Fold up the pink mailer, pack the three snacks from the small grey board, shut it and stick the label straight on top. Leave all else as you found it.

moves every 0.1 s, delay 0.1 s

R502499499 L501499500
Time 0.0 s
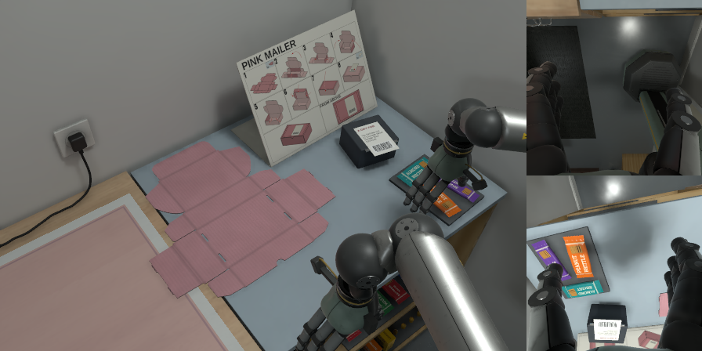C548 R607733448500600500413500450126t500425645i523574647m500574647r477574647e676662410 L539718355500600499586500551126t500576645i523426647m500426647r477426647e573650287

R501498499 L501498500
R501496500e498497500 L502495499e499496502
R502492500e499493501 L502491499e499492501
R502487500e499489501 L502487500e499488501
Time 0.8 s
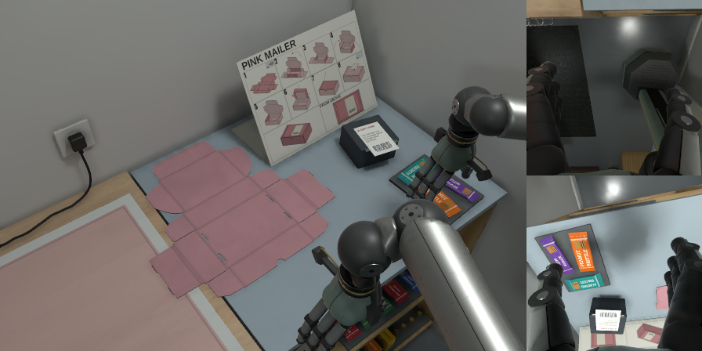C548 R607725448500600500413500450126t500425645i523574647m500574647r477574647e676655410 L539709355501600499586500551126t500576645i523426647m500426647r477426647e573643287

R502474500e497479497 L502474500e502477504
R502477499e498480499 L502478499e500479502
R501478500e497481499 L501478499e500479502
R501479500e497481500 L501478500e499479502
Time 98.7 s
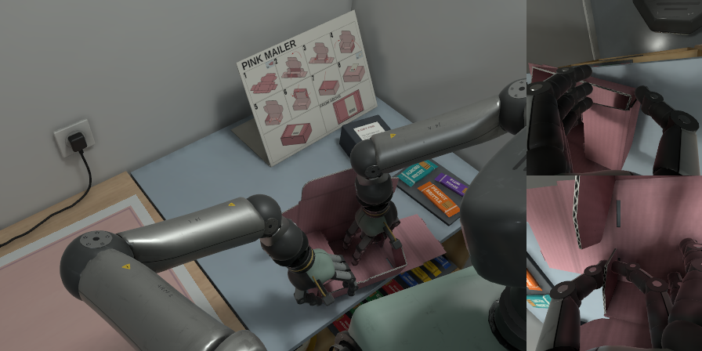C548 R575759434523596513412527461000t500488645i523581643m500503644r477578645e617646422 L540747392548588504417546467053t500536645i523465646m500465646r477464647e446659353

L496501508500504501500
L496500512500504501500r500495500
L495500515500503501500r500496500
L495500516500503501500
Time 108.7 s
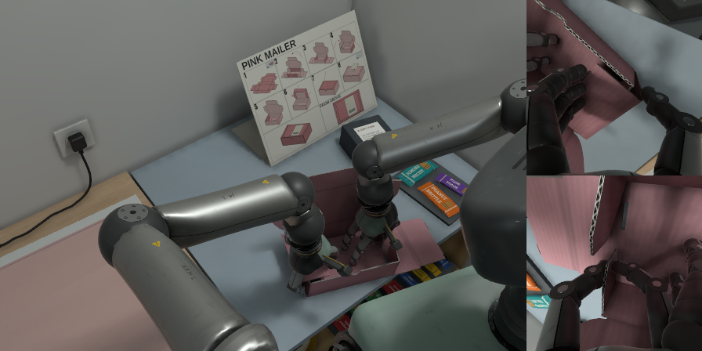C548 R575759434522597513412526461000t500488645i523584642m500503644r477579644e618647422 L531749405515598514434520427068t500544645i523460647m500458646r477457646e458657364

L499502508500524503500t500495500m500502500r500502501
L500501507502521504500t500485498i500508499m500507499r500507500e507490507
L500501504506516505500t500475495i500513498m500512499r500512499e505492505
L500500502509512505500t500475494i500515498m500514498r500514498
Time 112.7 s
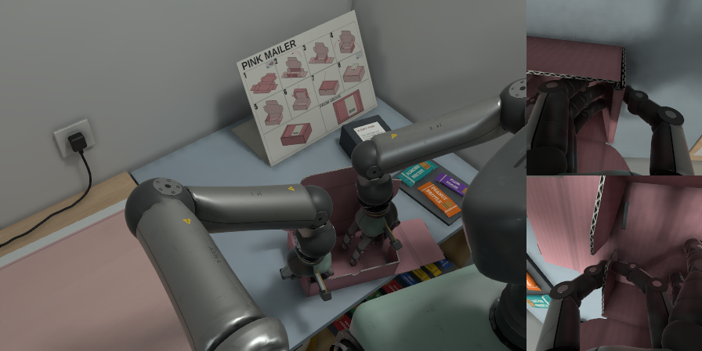C548 R575759434523596513412526461000t500488645i523585641m500503644r477579644e617646422 L528757409501596527404509474015t500515643i523480647m500482647r477483646e465652370

L497497499504500488500
L497497499504501488500t500487495i500513496m500512496r500511496
L497497499504501487500t500486494i500512496
L496497499503500487500t500485494i500512496m500512496r500512496e476505475
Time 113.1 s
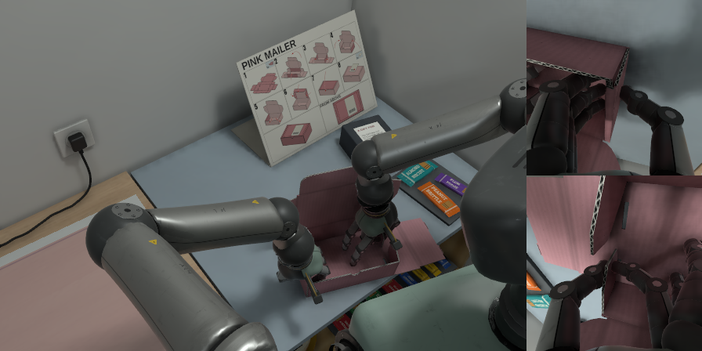C548 R575759434523596513412526461000t500488645i523585641m500503644r477579644e617646422 L528757409518593532407527475014t500514643i523483647m500483647r477483646e453655360

L497496499503500488500
L498496500503500493500t500484493i500513495m500513495r500514494
hold
Lt500483492m500514494r500516493
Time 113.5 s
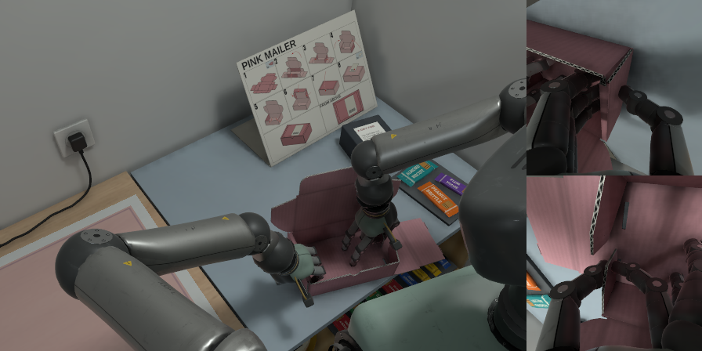C548 R574759434523596513412526461000t500488645i523585641m500503644r477580644e617646422 L527757409531588535412541476013t500513643i523483647m500483647r477483647e445657352

hold
hold
L499496501501500495500t500482491i500513495m500515494r500517493
L498496500503500491500
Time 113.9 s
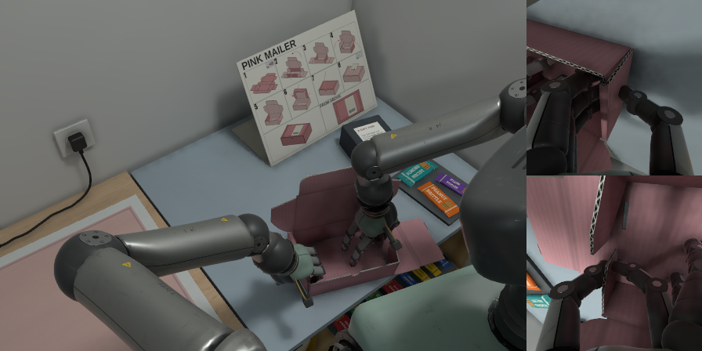C548 R574759434523596513412526461000t500488645i523585641m500503644r477580644e617646422 L527757409532588535412541477012t500513643i523484647m500484647r477483647e445657352

L497496500504499490500
L497495501503499490500
L498495501503500490500
L498495501503500490500t500483492i500510496r500518492
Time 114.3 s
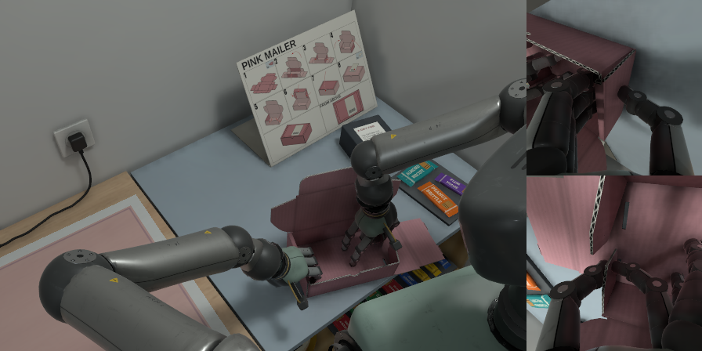C548 R574759434523596513412526461000t500488645i523585641m500503644r477580644e617646422 L527757409542583537418552478010t500513642i523486646m500485647r477483647e440661345

L498495501503499493500
Lt500482492m500512495r500519491
Li500505498
hold
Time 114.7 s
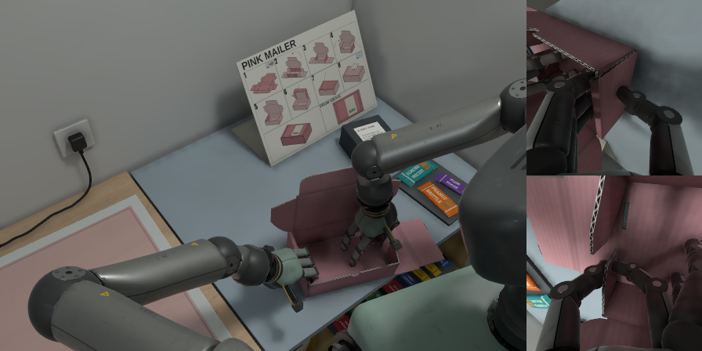C548 R574759434522597513412526461000t500488645i523585641m500503644r477580644e618646422 L526756408549578539422559479006t500512642i523490645m500488646r477484646e438663341

Lr500519491
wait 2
L501497502499499506500
L503498502497499514500e515485528
L504499502496499517500
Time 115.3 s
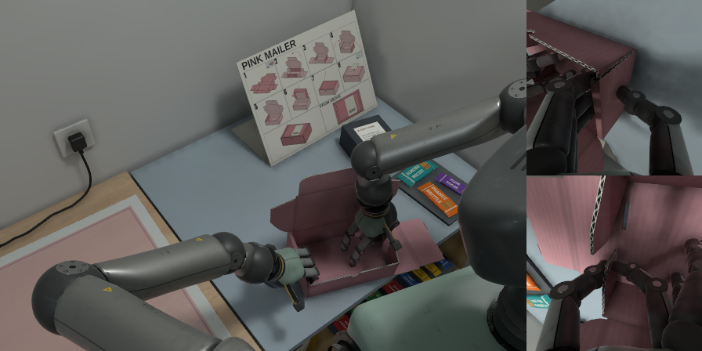C548 R574759434523596513412526461000t500488645i523585641m500503644r477580644e617647422 L526757409543582538418553478006t500511642i523490645m500488646r477485646e439662343

L504501502495499518500
L504503502495499518500
L504505502495499519500
L504506502494499519500
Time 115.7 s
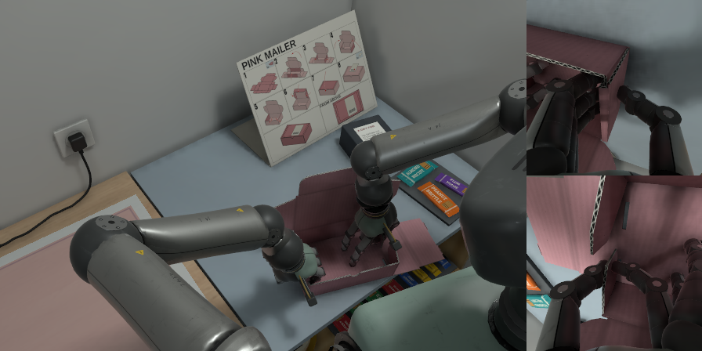C548 R574759434523596514412526461000t500488645i523585641m500503644r477580644e617647422 L527757409519593532407528475004t500511642i523491645m500489645r477488644e450655357

L504508502494500518500
L505510501494500518500
L505511501495499517500t500480490i500509497r500508499
L504510501496499511500
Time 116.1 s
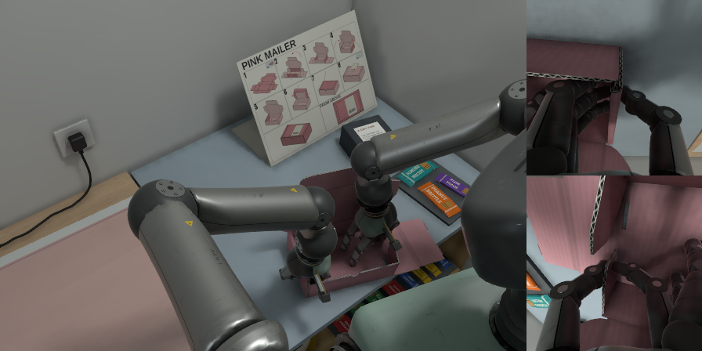C548 R574759434523596514412526461000t500488645i523585641m500503644r477580644e617647422 L527758409494596526403500475004t500512643i523490645m500491644r477491642e468652371

hold
L502510501499500501500
hold
hold
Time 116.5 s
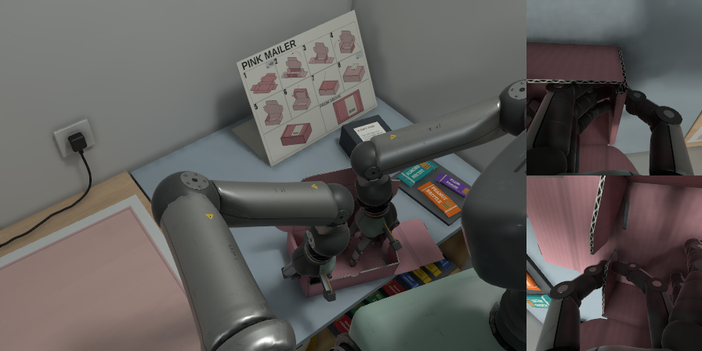C548 R574759434523596514412526461000t500488645i523585641m500503644r477580644e617647422 L527758409487596524404493474004t500512643i523490645m500491644r477491644e476652375

R504507498500499496500t500514494i500497502m500482491r500499501
R504504498t500501500i500499500m500499500r500499500
R503502498500499497500t500499500i500499500m500501500r500499500
R503500499t500501500i500499500m500499500r500499500
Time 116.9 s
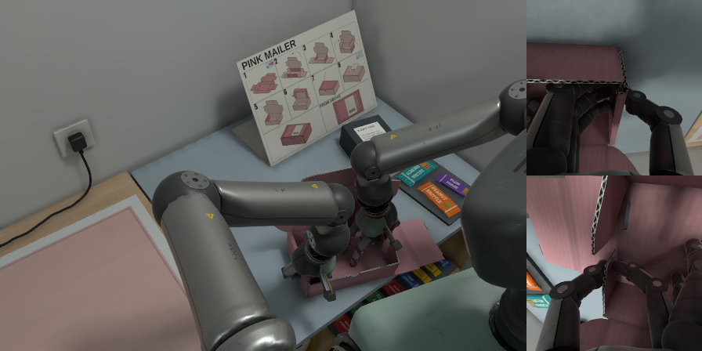C548 R575759434523596514412527461000t500487646i523585641m500504645r477581643e617647422 L527758409487596524404493474004t500512643i523490645m500491644r477491644e476652376

R502497500500500499500t500501499m500500499
R501495500500500500500m500499499
R500491501500501501500t500498499m500502499
R499488501499502503500t500493499i500506497m500509500r500507497
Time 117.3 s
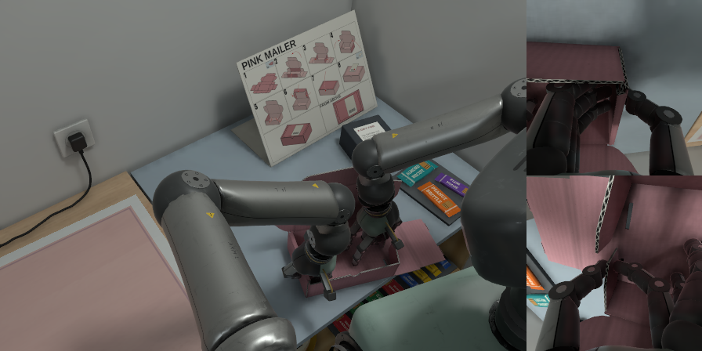C548 R575757434523596513412527461002t500486645i523585641m500505645r477580643e618646422 L527758409486596524404493474004t500512643i523491645m500491644r477491644e476652376

R498482501497505505500t500492499i500511493m500513501r500514492
R499477501495508507500t500495500m500509502r500514492
R499474502495509508500t500499500i500509494r500512492e522485499
R499475502495508507500t500502501r500510493e520482499
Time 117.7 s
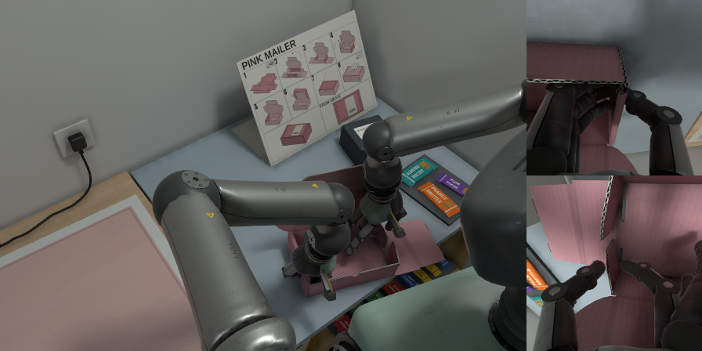C548 R574749434516598507407517468019t500480645i523594635m500516646r477593636e624642422 L527758409487596524404493474004t500512643i523491645m500491644r477491644e476652376

R499485501497505505500t500502500i500505497r500507494e509488498
Ri500504497e503496499 Le503504501
Ri500503497r500502498
hold
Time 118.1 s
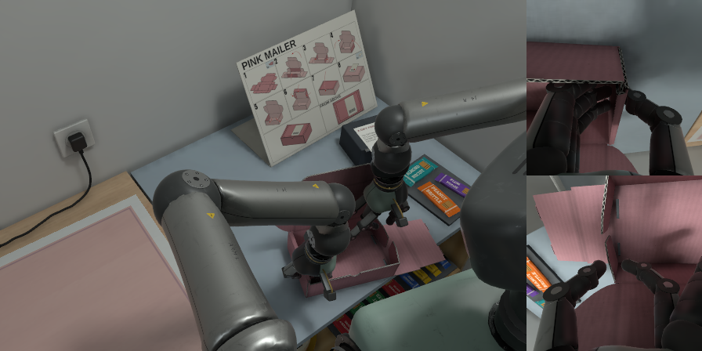C548 R574743434510599503404511473018t500481645i523602630m500517647r477601630e630637421 L527758409487596524404493474004t500512643i523490645m500491644r477491644e476652376

Ri500502498
Ri500502498
hold
R501500500
hold
Ri500503498
hold
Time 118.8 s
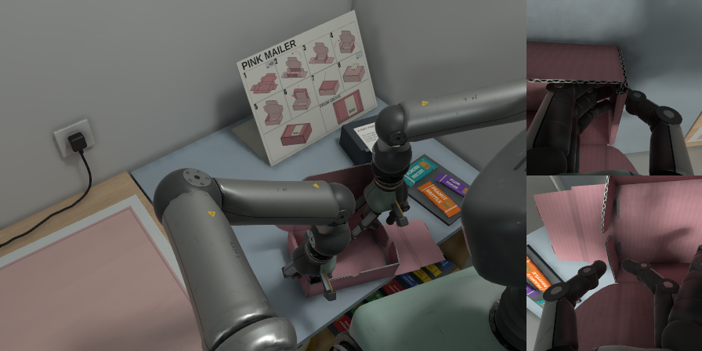C548 R574744434510599503404511473018t500481645i523598633m500517647r477602629e630637421 L527758409486596524404493474004t500512643i523491645m500491644r477491644e477651376

Ri500504496
Rt500497501i500501499m500503501r500499501
Rt500484505i500494504m500517504r500493506
Rt500467505i500483511m500537504r500483512
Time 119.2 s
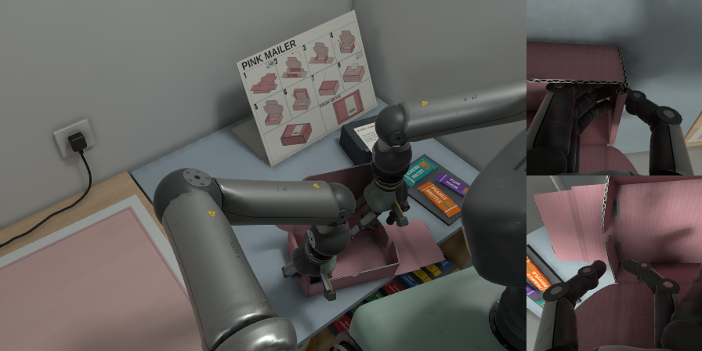C548 R574744434510599503404511473021t500480645i523601631m500518647r477602630e630637421 L527758409486596524404493474004t500512643i523491645m500491644r477491644e477651376

Rt500454501i500477514m500541501r500476514
Rt500458497i500480511m500540496r500479512
Rm500526495
Rt500484496r500494503
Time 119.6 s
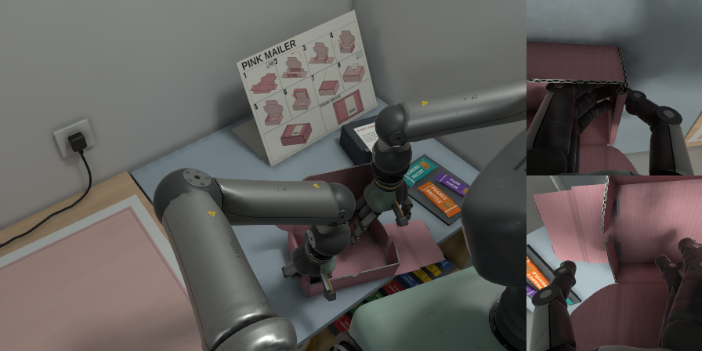C548 R574744434510599503404511473112t500436649i523578645m500565649r477578645e630637421 L527758409486596524404493474004t500512643i523491645m500491644r477491644e477651376

Rt500491497
hold
R492498499499500504500t500498499 L501508499500500499500t500483493i500507498m500506499r500505499
R478496496496500511500t500499499 L500506499500500497500t500486494i500505498m500504499r500503499
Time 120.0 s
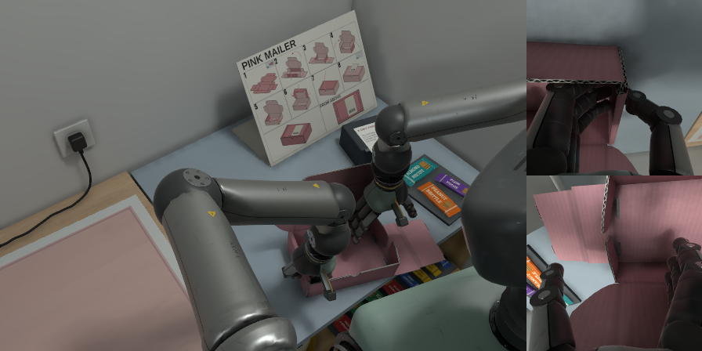C548 R574744434510599503404510473126t500425646i523575646m500574647r477574647e630637421 L527758409487596524404493474004t500512643i523490645m500491644r477491644e477651376

R468496493495500516500 L499505499500500496500t500488496i500504499m500503500r500502500
R464495493495500518500 L499503499501500495500t500490496i500503499r500501499
R464498492496500515500 L499502499501500496500t500491497i500503499m500502500r500501500
R466505491497500510500 Lt500493497i500503499
